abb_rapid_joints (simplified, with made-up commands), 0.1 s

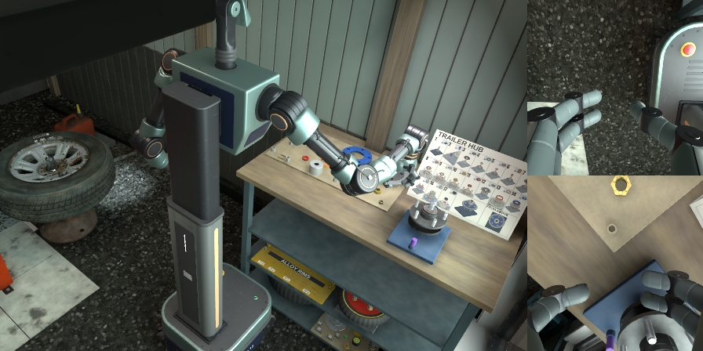R joints 18 47 82 47 -103 30, 469 -522 982, -2 3 -100, 81 -58 -4, 49, tips 0 -34 130, 12 33 132, -12 32 131. L joints -32 8 72 0 -41 89, 105 330 594, -2 12 -99, -8 -99 -12, 30, tips 0 24 145, 12 -23 147, -12 -23 147. Torso joints 821. Base. Camera -915 -857 2028, 64 45 -62, 61 -79 6
T_ROB_R: MoveAbsJ [17.6,47.2,81.9,47.2,-103.4,30.1], v10, fine, tool0;
T_ROB_R: g_MoveTo 49.0;
T_ROB_R: Set_thumb [0.0,-33.6,130.2];
T_ROB_R: Set_index [11.5,32.6,131.7];
T_ROB_R: Set_middle [-11.5,32.5,131.4];
T_ROB_L: MoveAbsJ [-32.1,8.3,72.2,0.2,-41.3,89.5], v10, fine, tool0;
T_ROB_L: g_MoveTo 29.5;
T_ROB_L: Set_thumb [0.0,24.0,145.4];
T_ROB_L: Set_index [11.5,-22.7,146.7];
T_ROB_L: Set_middle [-11.5,-22.7,146.7];
Set_torso [821.0];
Set_base [0.0,0.0,0.0];

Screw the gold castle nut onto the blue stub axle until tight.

T_ROB_R: MoveAbsJ [20.4,40.9,80.6,40.3,-104.9,13.0], v300, fine, tool0;
T_ROB_R: g_MoveTo 49.6;
T_ROB_R: Set_thumb [0.0,-34.1,131.0];
T_ROB_R: Set_index [11.5,32.5,131.8];
T_ROB_R: Set_middle [-11.5,32.7,131.5];
T_ROB_L: g_MoveTo 29.7;
T_ROB_L: Set_thumb [0.0,24.3,145.5];
T_ROB_L: Set_index [11.5,-23.0,146.8];
T_ROB_L: Set_middle [-11.5,-23.0,146.8];
Set_base [0.0,-0.1,0.0];
